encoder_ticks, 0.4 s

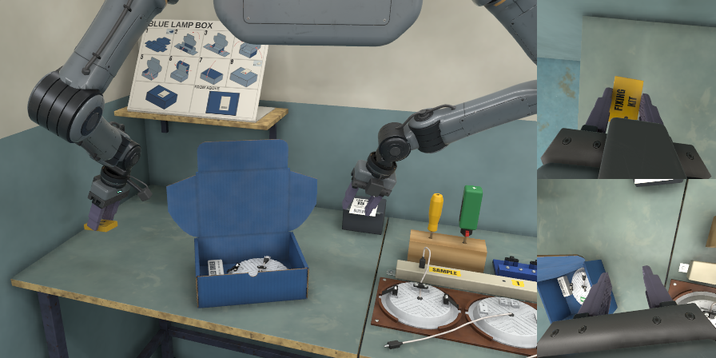R joints 7 52 -73 117 -8 -46 -92, 253 -127 181, 30 30 -90, 8 -95 -29, 50. L joints -38 27 11 99 -9 -61 87, 206 522 132, 6 39 -92, 95 -31 -7, 44. Torso joints 717. Base. Camera -891 8 687, 93 7 -36, 8 -100 1
2132,2639,1220,3374,1956,1524,997,50,1620,2350,2172,3175,1944,1351,3035,44,717,0,0,2048

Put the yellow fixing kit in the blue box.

2132,2640,1220,3376,1956,1522,998,50,1419,2390,2147,3311,1940,1429,2979,40,716,0,0,2048
